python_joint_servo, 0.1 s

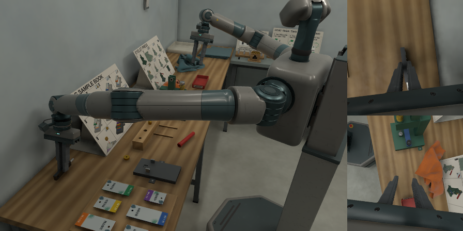R joints 87 46 -65 88 -81 103 -47, 651 -280 229, -1 26 -97, 100 3 0, 40. L joints 97 47 -122 52 -83 77 115, 685 626 23, -10 24 -97, 93 36 0, 12. Torso joints 599. Base. Camera -134 1020 751, 51 -70 -51, -80 -60 3
right.servo_j([1.526, 0.800, -1.138, 1.528, -1.419, 1.793, -0.829])
right.gripper.move(0.040)
left.servo_j([1.685, 0.821, -2.138, 0.908, -1.445, 1.350, 2.010])
left.gripper.move(0.012)
torso.move(0.599)
base.move(0.000, 0.000, 0.000)

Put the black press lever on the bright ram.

right.servo_j([1.526, 0.801, -1.138, 1.531, -1.418, 1.792, -0.828])
left.servo_j([1.786, 0.848, -2.140, 1.016, -1.469, 1.416, 2.015])
left.gripper.move(0.000)
